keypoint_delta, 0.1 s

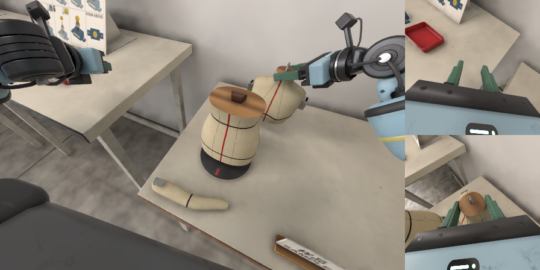R 239 258 434, -51 53 67, 79 0 61, 56. L -285 233 423, -9 56 82, 99 1 11, 42. Base. Head 17 51. Camera 479, 0 78 62, 100 0 0

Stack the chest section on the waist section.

R498496498506500504490500493 L500500500 B500500500
